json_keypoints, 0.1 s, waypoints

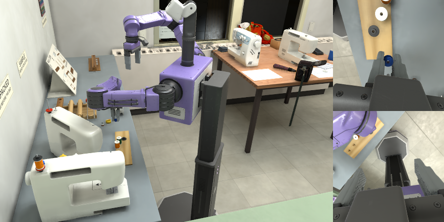R 359 1 445, 0 0 -100, 0 -100 0, 94. L 441 90 125, -7 16 -98, 94 35 -2, 18. Base. Camera -374 1258 973, 34 -80 -49, -92 -40 2
{"right": {"points": [359.2, 1.0, 565.4, 359.2, 58.0, 445.4, 359.2, -56.0, 445.4]}, "left": {"points": [449.7, 70.9, 242.7, 458.5, 96.3, 124.3, 423.0, 83.2, 124.9]}, "base": [0.0, 0.0, 0.000]}

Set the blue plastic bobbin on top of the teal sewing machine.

{"right": {"points": [358.7, 1.3, 566.0, 358.7, 58.3, 446.0, 358.7, -55.7, 446.0]}, "left": {"points": [471.8, 96.8, 278.3, 478.2, 121.9, 160.0, 446.2, 111.6, 160.8]}, "base": [0.2, 0.0, 0.000]}
